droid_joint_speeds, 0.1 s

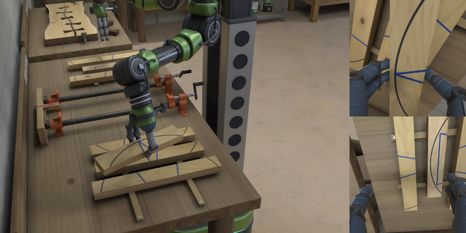R joints 39 -11 109 -32 -73 -126, 322 -482 168, 0 0 -100, 0 100 0, 126, tips 0 -75 146, 12 74 147, -12 74 147. L joints 34 -5 98 -29 -84 -105, 360 451 129, 6 -15 -99, -31 94 -16, 49, tips 0 32 145, 12 -33 146, -12 -34 146. Torso joints 816. Base. Camera 546 1368 799, -26 -81 -52, -95 31 -2

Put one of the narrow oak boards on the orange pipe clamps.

[0.00, 0.00, 0.00, 0.00, 0.00, 0.00, 0.00, 0.000, 0.000, 0.000, 0.000, 0.000, 0.000, 0.000, 0.000, 0.000, -0.45, -0.13, 0.14, 0.28, -0.41, 0.97, 0.73, 0.000, 0.000, 0.000, 0.000, 0.000, 0.000, 0.000, 0.000, 0.000, 0.000, 0.000, 0.000, 0.00]
